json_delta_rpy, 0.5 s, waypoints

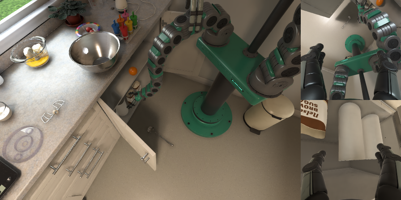R 722 -312 214, 73 -32 -61, 41 91 0, 125, tips 0 -72 146, 12 71 147, -12 70 147. L 434 -49 1047, 0 0 -100, -40 -92 0, 126, tips 0 75 145, 12 -74 147, -12 -74 147. Camera 804 401 1395, -19 -46 -87, -90 43 -4

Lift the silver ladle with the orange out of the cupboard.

{"right": {"position": {"x": 71.0, "y": -31.9, "z": -4.9}, "rotation": {"roll": -1.2, "pitch": -2.0, "yaw": -0.1}, "thumb": {"thumb_x": 0.0, "thumb_y": 1.5, "thumb_z": 0.0}, "index": {"index_x": 0.0, "index_y": -0.1, "index_z": 0.1}, "middle": {"middle_x": 0.0, "middle_y": -1.0, "middle_z": 0.0}}, "left": {"position": {"x": 0.1, "y": -0.1, "z": 0.0}}}
